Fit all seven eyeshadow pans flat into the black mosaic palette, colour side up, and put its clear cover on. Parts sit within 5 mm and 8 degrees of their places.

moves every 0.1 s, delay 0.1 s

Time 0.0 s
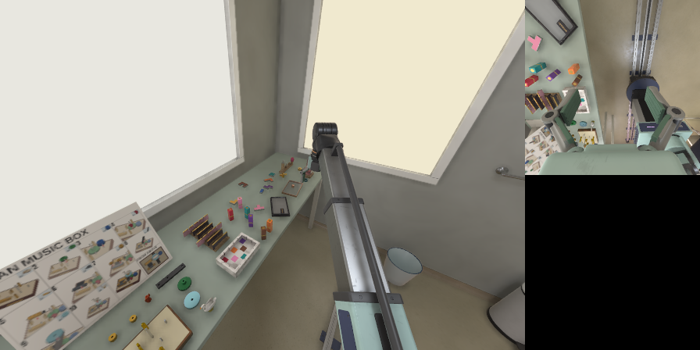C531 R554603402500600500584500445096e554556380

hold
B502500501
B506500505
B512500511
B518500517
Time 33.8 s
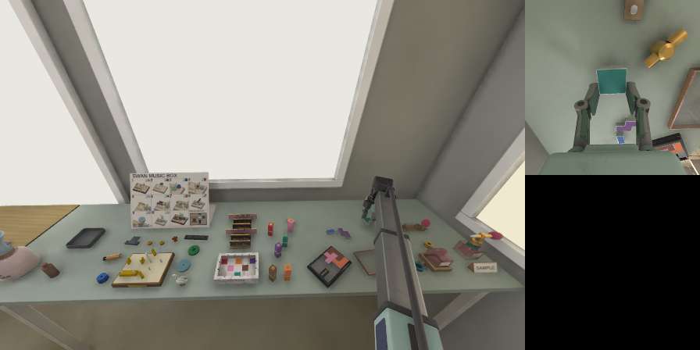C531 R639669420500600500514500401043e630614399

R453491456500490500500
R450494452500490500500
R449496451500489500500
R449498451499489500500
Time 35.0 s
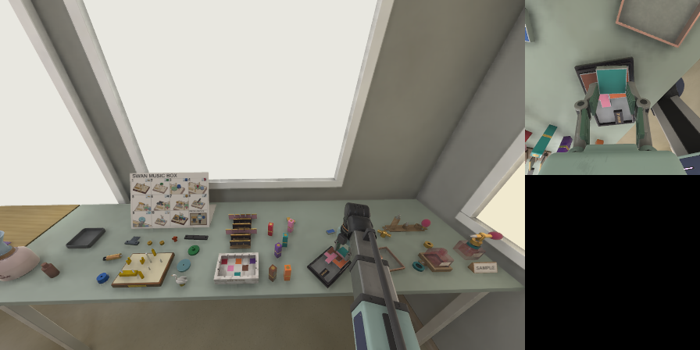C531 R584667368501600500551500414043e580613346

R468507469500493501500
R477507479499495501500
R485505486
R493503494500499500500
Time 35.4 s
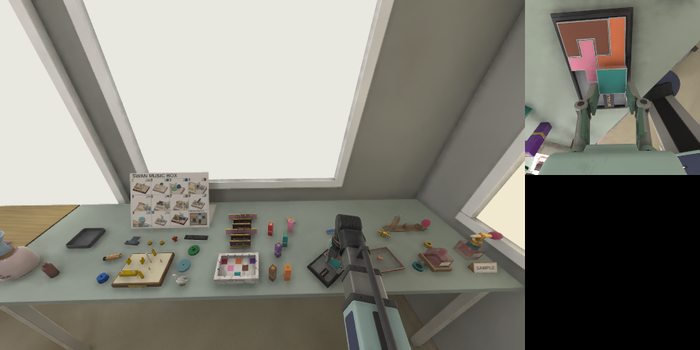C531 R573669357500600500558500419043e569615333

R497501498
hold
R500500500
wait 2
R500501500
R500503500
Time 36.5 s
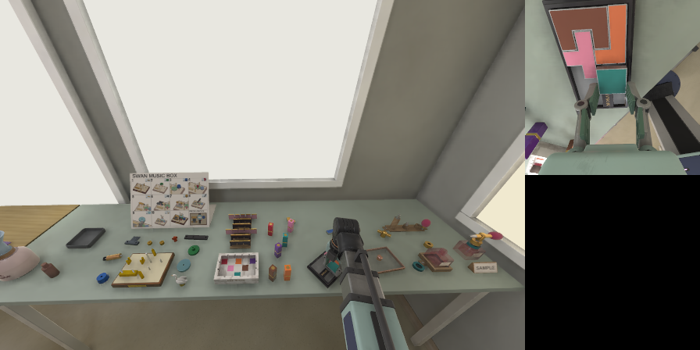C531 R571672356500600500558500419043e567617332

R501506500
hold
hold
R500500500
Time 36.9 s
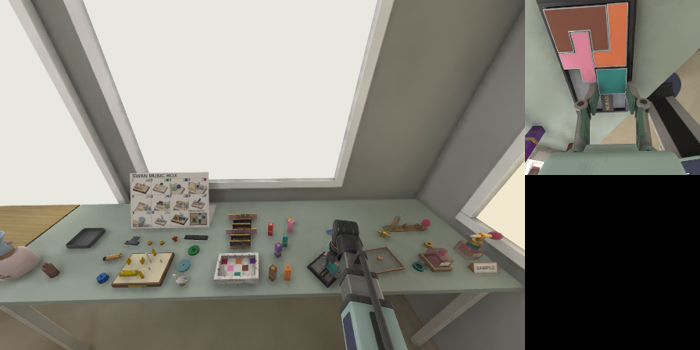C531 R572674356500600500558500419043e567619332

hold
hold
R500500500500500500510
R500500500500500500507
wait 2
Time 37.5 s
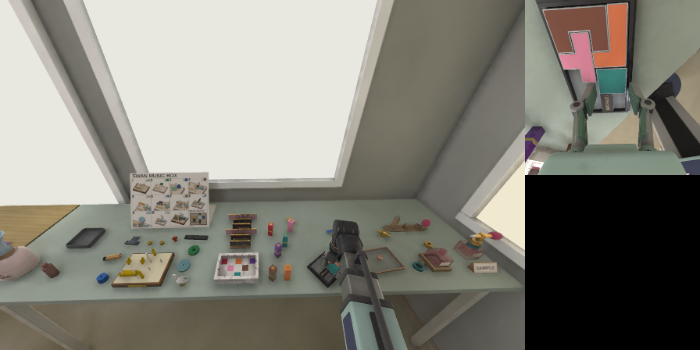C531 R572674356500600500558500419050e567619332

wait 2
R501495501500499500500
R502489503500498500500
R507484508500495500500
R513483515500491500500
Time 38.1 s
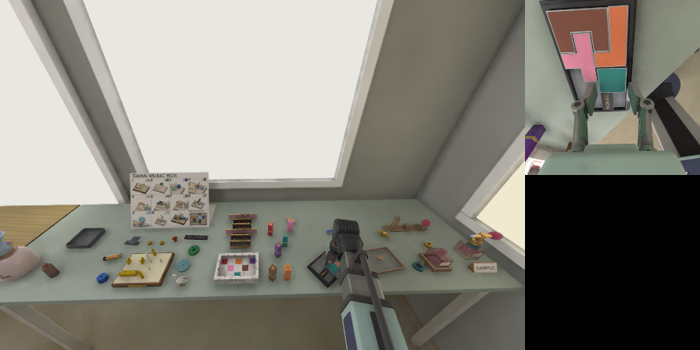C531 R572672356500600500559500419050e568618332

R521485525500485500500
R527488533500480500485
R535493541500475500500
R540496546500471500500
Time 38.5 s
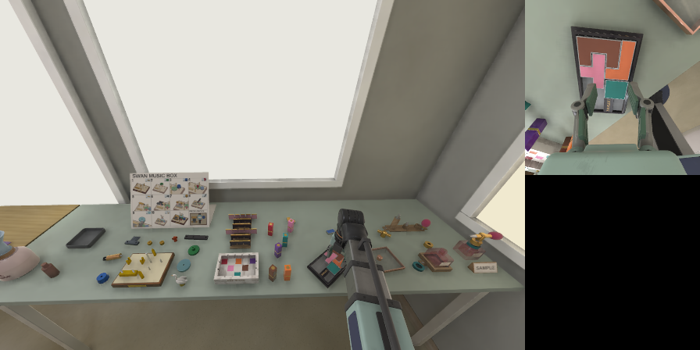C531 R579667364500600500572500431050e573613340

R542499550500469500500
R543501550500469499500
R542503549500470499500
R540505546500471499500
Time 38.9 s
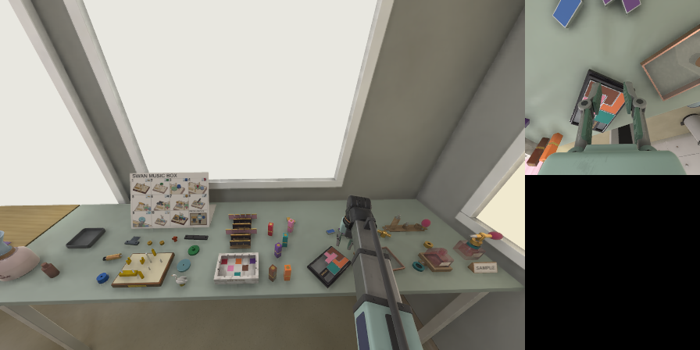C531 R594666382500600500592500462035e587612358

R534507540500475500500
R527508532501480500500
R519508523501486500500
R512506514500491500500
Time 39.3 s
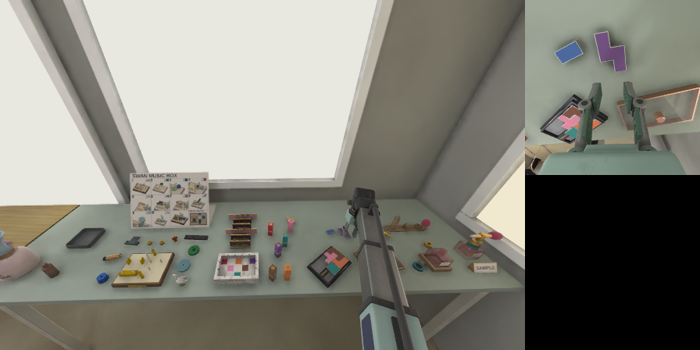C531 R607668397500600500600500494035e599613374

R506504507500495500500
hold
hold
hold
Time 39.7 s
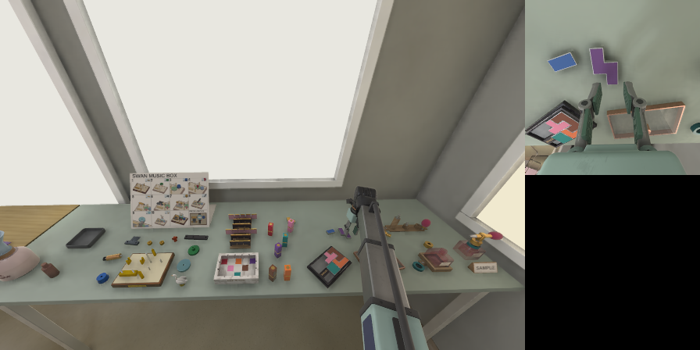C531 R610670401500600500600500502035e602615378

R500504500
R500508500
R500513501
R500515501
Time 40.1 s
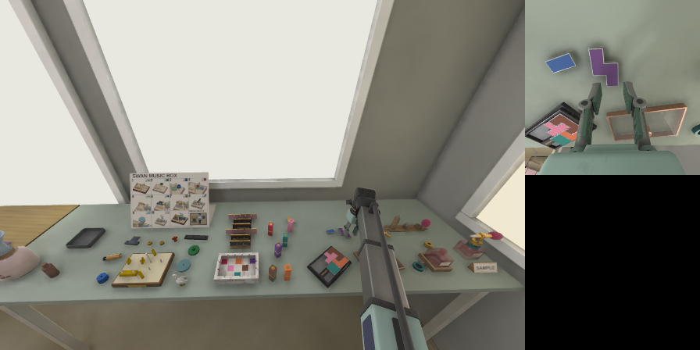C531 R610672401500600500600500502035e602616378

R500514500
R500510500
R500505500
hold
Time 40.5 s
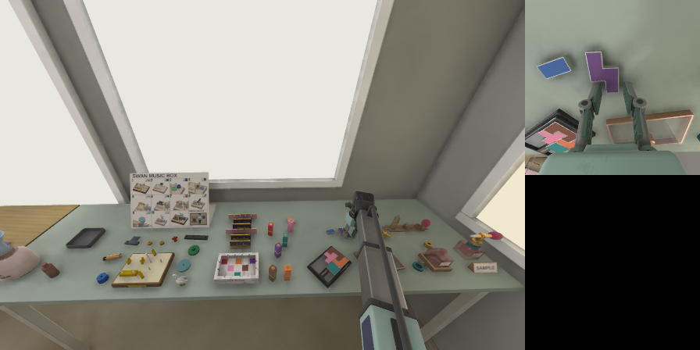C531 R610676401500600500600500502035e602620378

hold
R500500500500499500482
hold
hold
hold
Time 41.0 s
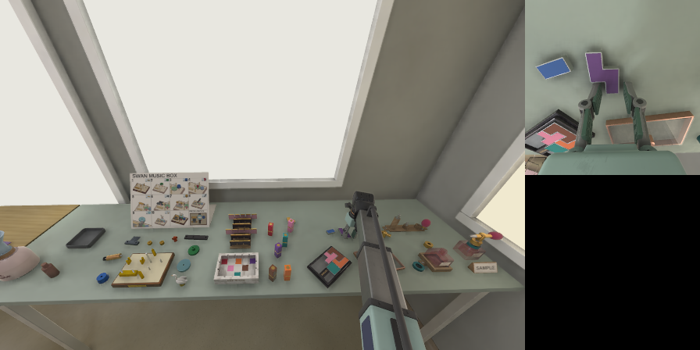C531 R610677401500600500600500503031e602621378

hold
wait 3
R499493499500501500500
R497486497500502500500
R491480492500505500500
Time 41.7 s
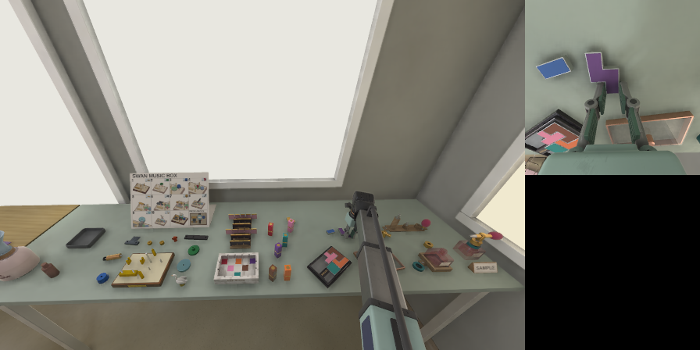C531 R610676401500600500600500503021e602620378

R484479486500509500500
R474480477500515500500
R466483470500520500500
R456489462500525500500
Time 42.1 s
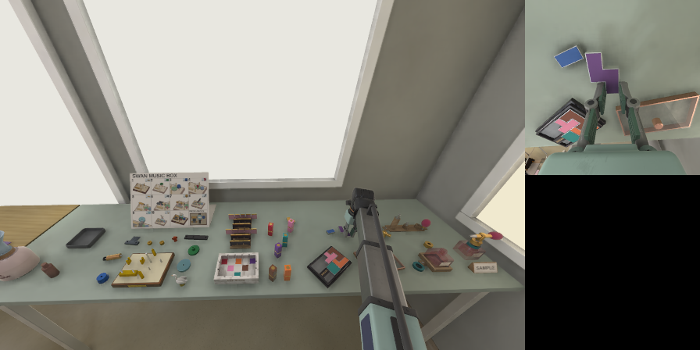C531 R605669397500600500600500492021e597614373

R451494457500528500500
R447498454500530500500
R447500453500531500500
R448504454500531501500
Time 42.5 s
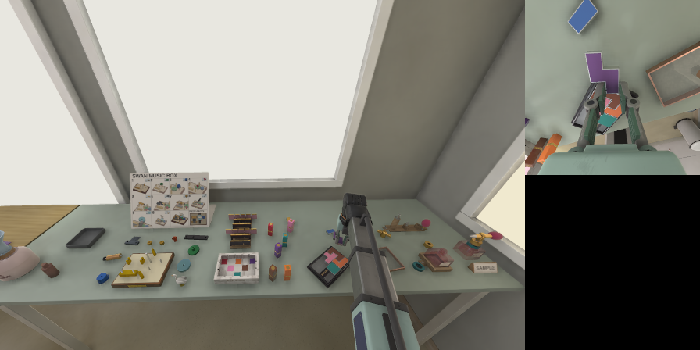C531 R587665382501600500591500459021e581611357

R451506456499529501500
R458507463499525501500
R466508470500520501500
R476508479500514501500
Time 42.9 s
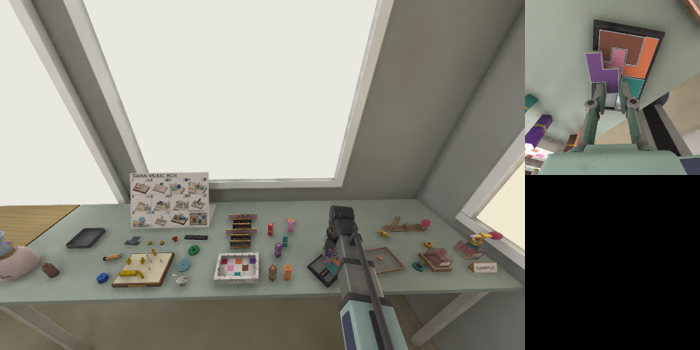C531 R569667366500600500571500429021e565613341

R485507487500509500500
R492504494500505500500
hold
hold
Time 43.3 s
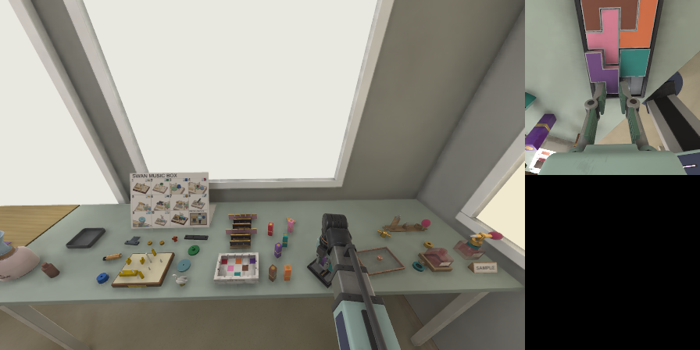C531 R562670360500600500560500420021e560616335

hold
R500501500
R500503500
R500506500
R500507500
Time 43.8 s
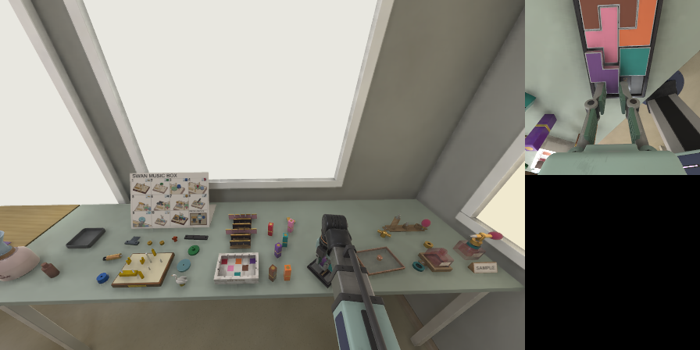C531 R562670359500600500559500419021e560616335

R500508500
R500507500
R501506500
hold
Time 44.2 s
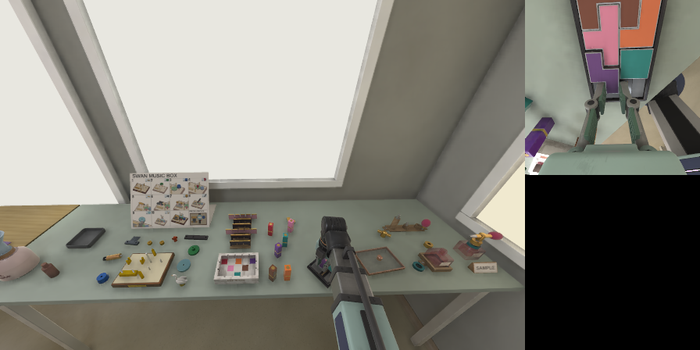C531 R562673359500600500559500420021e560618335

hold
R500500500
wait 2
R500500500500500500510
R500500500500500500507
hold
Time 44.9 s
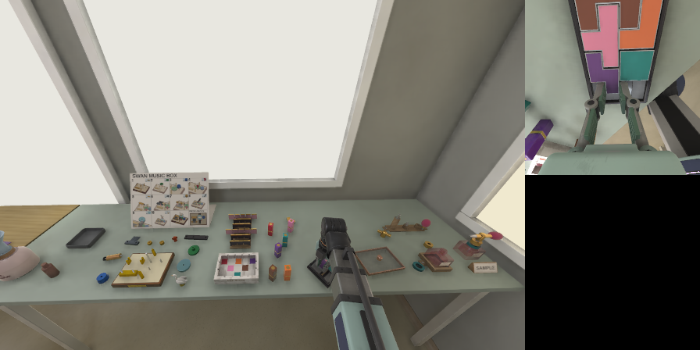C531 R562674359500600500559500420021e560619335

hold
hold
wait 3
R500496501
R499491503500499500500
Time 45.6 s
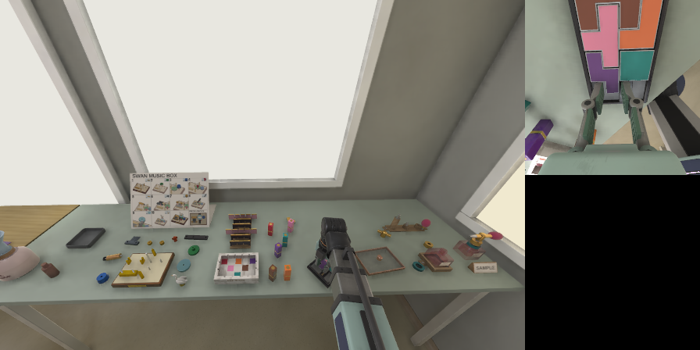C531 R562674359500600500559500420028e560619335

R497486509500496500500
R495485516500493500500
R492488526500488500500
R489491535500484500529
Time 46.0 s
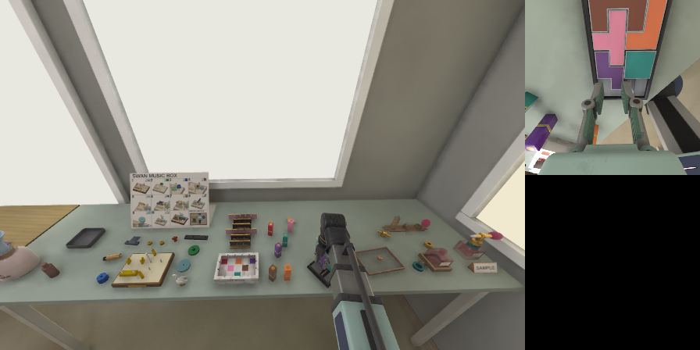C531 R561670362500600500563500422028e559615337

R485487543500480500500
R484478549500478500500
R483469553500476500500
R482464554500476500500
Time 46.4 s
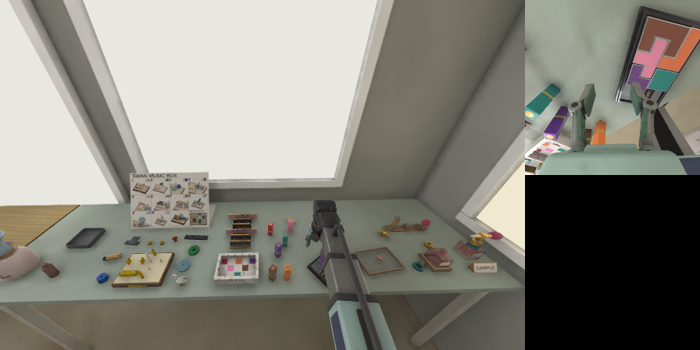C531 R557664377500600500579500439057e555611352

R482462554500476500500
R482463553500476500500
R483469554500476500500
R483476553500476500500
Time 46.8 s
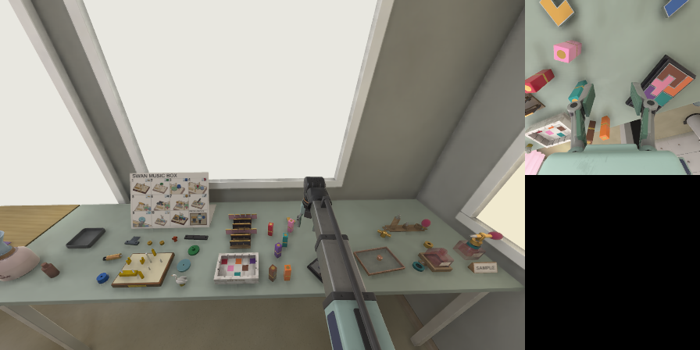C531 R550651397500600500594500466057e550599372

R483487552500476500500
R484497549500477500500
R487510542500481500500
R489519535500485501500
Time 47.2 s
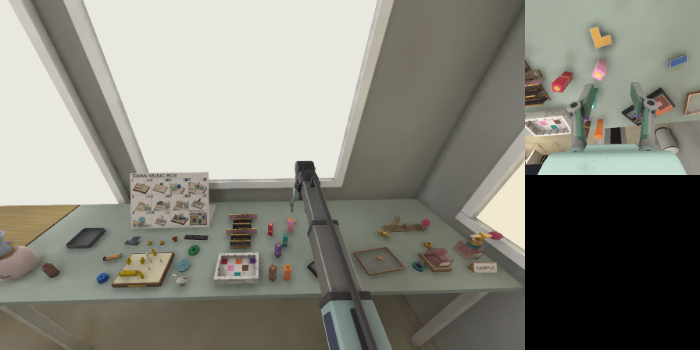C531 R544645416500600500600500496057e544593392

R492529524501489501500
R495537515501493500500
R497541507
R499541503500499500500
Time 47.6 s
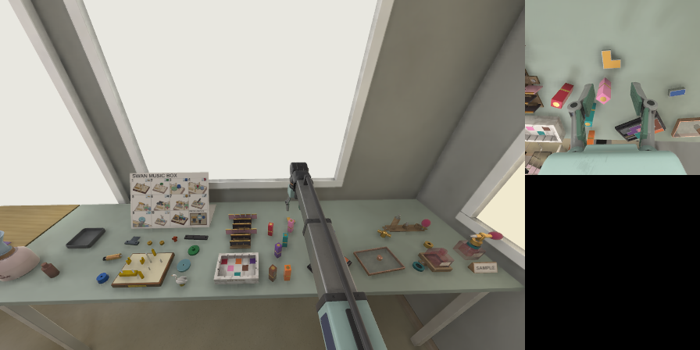C531 R541654426500600500599500512057e542601402

R500537501
R500531499
R500519499
hold
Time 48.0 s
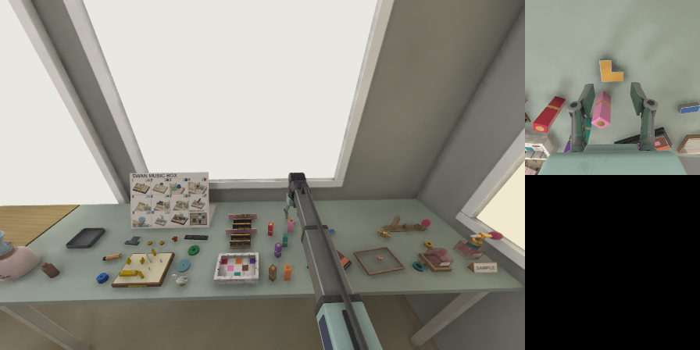C531 R541668427500600500599500513057e541613402

hold
hold
R500504500
R500509500
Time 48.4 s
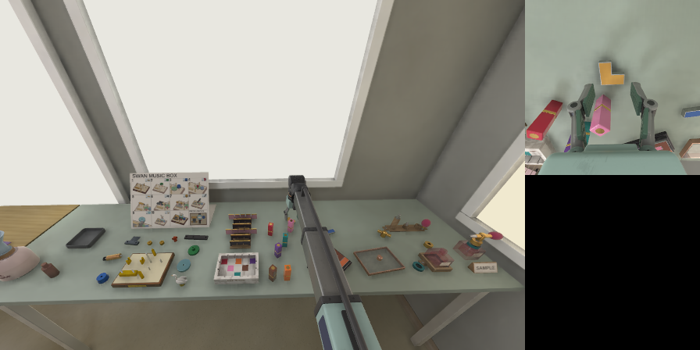C531 R541670427500600500599500513057e541615402

R500514500
R500515500
R500513500
R500509500
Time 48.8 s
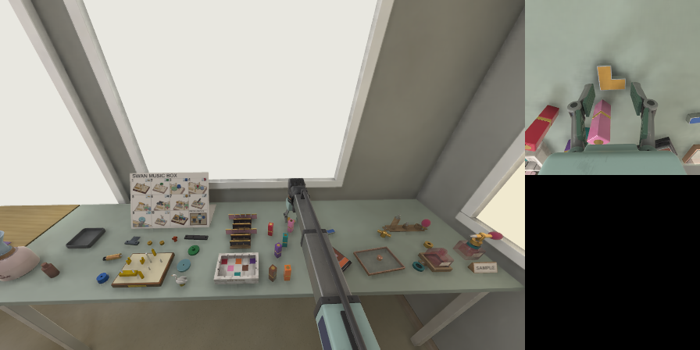C531 R541675427500600500599500513057e541619402

R500505500
hold
hold
R500500500500500500482
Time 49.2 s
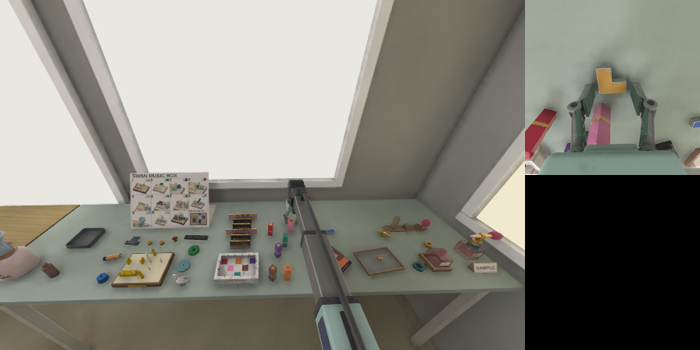C531 R541677427500600500599500513057e541621402

hold
hold
hold
hold
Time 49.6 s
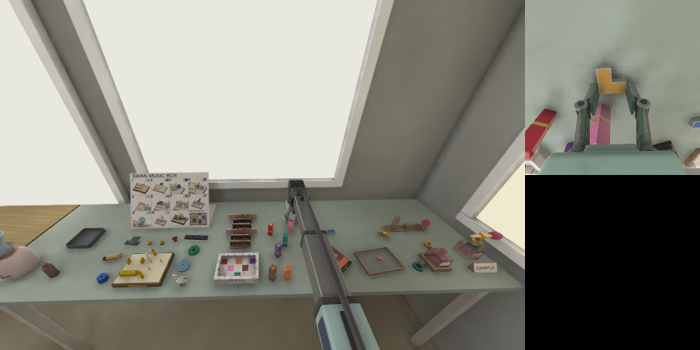C531 R541677427500600500599500513043e541621402

R500500500500500500495
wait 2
R500492500
R500483500
R500472500
R500466500
R500461499
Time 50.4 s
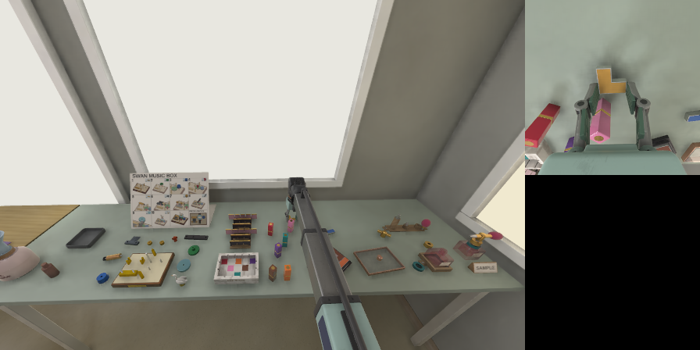C531 R541671427500600500599500513043e541616402

R501457496500501500500
R502456493500503500500
R503456489500505500500
R503458485500507500500
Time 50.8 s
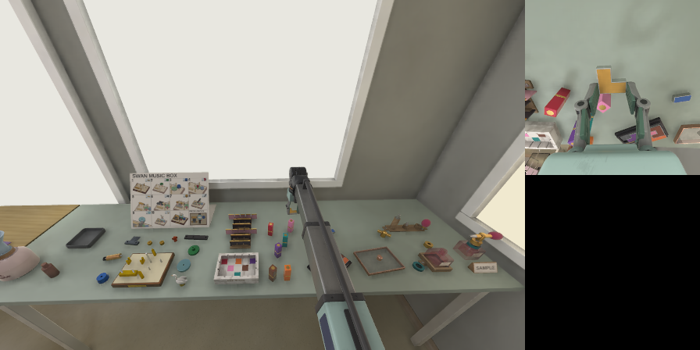C531 R541656426500600500599500511043e542603401

R504462481500509500500
R505471476500511500500
R506483473500512500500
R507495469499513500500
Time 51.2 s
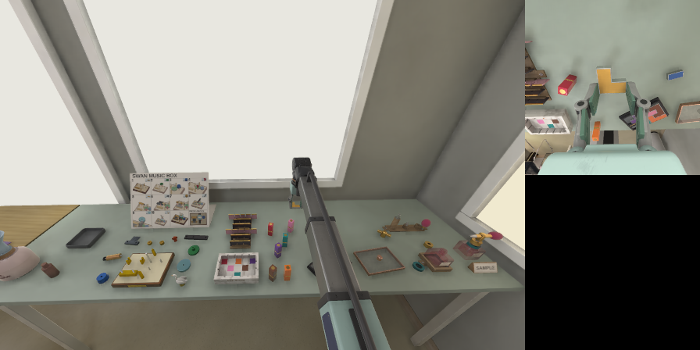C531 R542642419500600500600500501043e543591395

R507505468499514500500
R508516467500515500500
R508525466500515500500
R508534466500515500500
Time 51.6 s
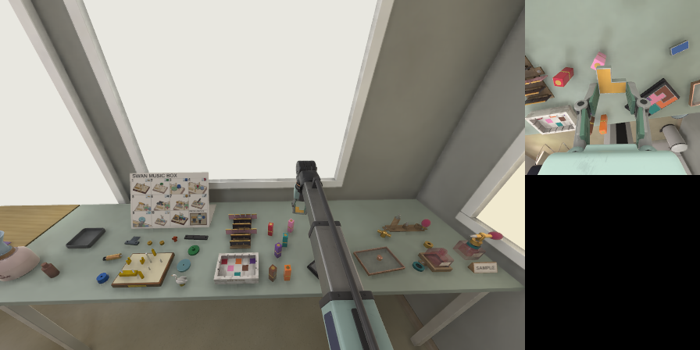C531 R545643408500600500599500483043e545591383

R508539466500515500500
R508541466500515500500
R507541466500515500500
R507536467500515500500
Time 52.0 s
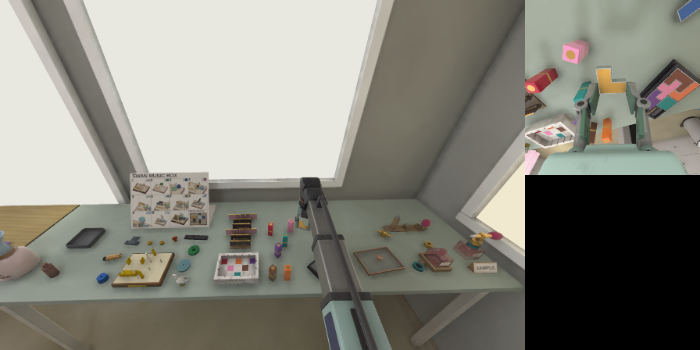C531 R548656395500600500593500464043e548604370

R507530467500515500500
R508518467500515500500
R508509466500515500500
R508502466500515500500
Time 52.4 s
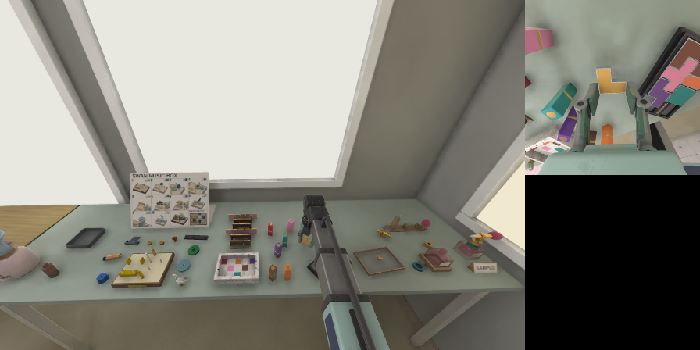C531 R550668383500600500585500447043e550614358

R508500466500515500500
R507499468499515500500
R506499470499514500500
R506500473499512500500
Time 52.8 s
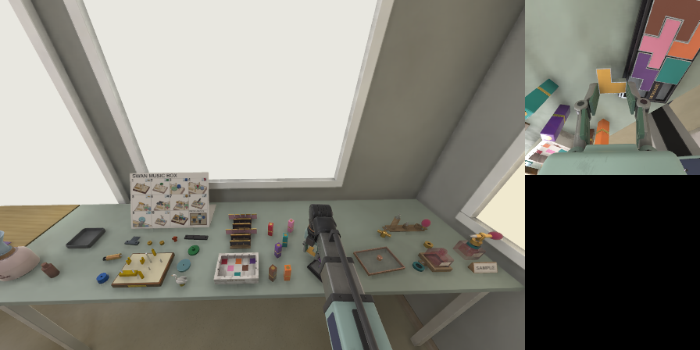C531 R553668370500600500573500432043e553614345

R505501477500510500500
R505503481500508500500
R503504485500506499500
R502504490500505499500
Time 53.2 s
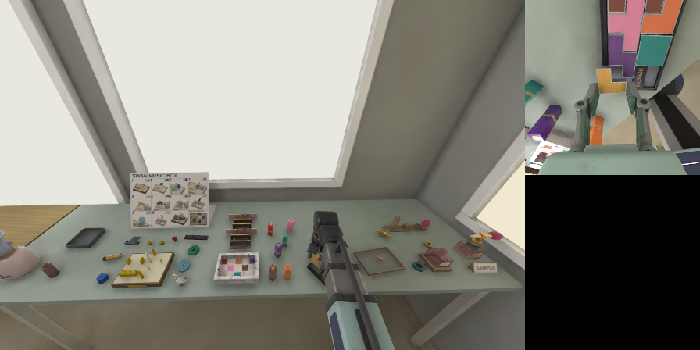C531 R555669361500600500563500422043e554615337

R501503494500503500500
R501502497
hold
hold
